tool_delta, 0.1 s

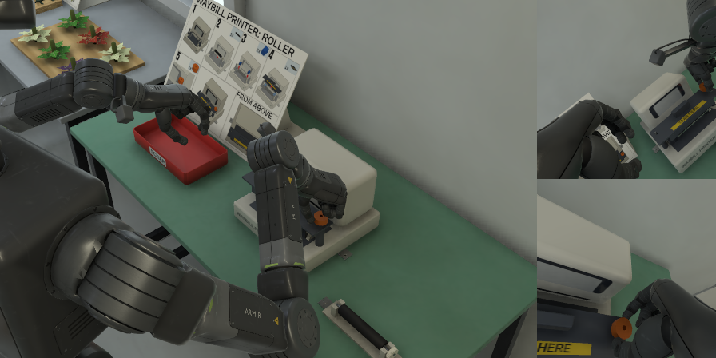R 99 926 935, 0 100 1, 96 0 30, 14, tips 15 26 124, 15 68 125, 6 43 74, -10 40 66, -22 39 59. L -155 811 1050, 35 94 6, -84 34 -42, 28, tips 15 -25 124, 23 -68 125, 7 -68 125, -10 -40 66, -21 -39 60. Base. Camera 1052, 0 66 75, 100 1 0

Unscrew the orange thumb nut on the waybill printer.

R499500501501499452486t501511497i501488497m500500498r500500497l501500498 L500500500500500500501t500500500i500500500m500500500l500500499 B500500500
